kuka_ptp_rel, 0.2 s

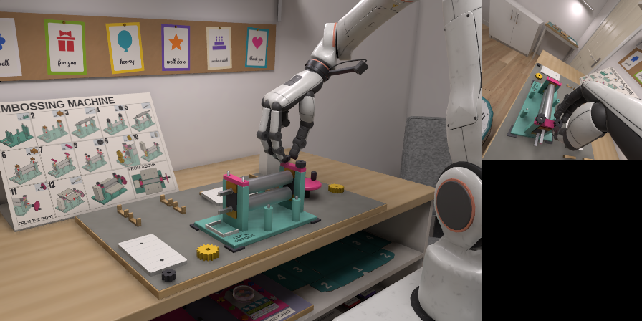R joints 25 13 99 11 94 -139, 541 -78 162, 0 3 -100, 27 96 3, 17, tips 21 47 176, 34 86 178, 9 86 178, -14 61 80, -32 59 72. Torso joints 476. Base. Camera -160 634 415, 75 -61 -27, -63 -78 2

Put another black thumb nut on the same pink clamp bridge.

PTP_REL {A1 -0.08, A2 0.07, A3 0.14, A4 0.16, A5 -0.27, A6 0.04}
GRIP(20.9)
SET_thumb({thumb_x -0.1, thumb_y -2.9, thumb_z 0.2})
SET_index({index_x -0.6, index_y 1.9, index_z -0.7})
SET_middle({middle_x -0.3, middle_y 3.3, middle_z -0.4})
